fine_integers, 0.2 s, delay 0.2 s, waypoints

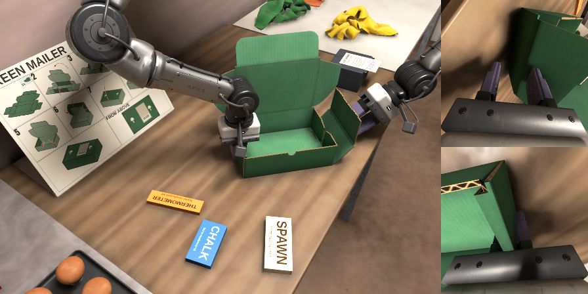R 239 -152 823, 0 -1 -100, -8 -100 1, 9. L 263 156 869, -6 -75 -66, -5 -65 76, 44. Base. Camera 883 -360 1476, -71 18 -69, 26 97 -1
23864,-15187,82338,31327,-1201,-7,904,26270,15623,86938,22841,-919,-379,4361,0,0,0

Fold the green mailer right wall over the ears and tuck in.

23791,-14999,81839,31360,-1187,-31,11,25899,11660,88199,23589,-935,-392,6956,-8,7,0
